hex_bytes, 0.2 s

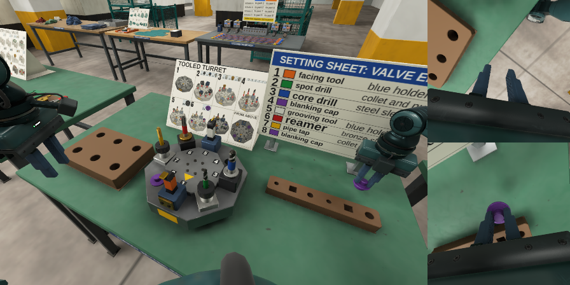R 445 434 341, 0 100 0, 80 0 -59, 19. L -339 291 270, -1 100 0, -1 0 -100, 29. Base. Head 6 40. Camera 506, 0 64 76, 100 0 0

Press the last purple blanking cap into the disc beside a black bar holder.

6C45A57A78107F8903FED800800800800800800BD3800800800800800
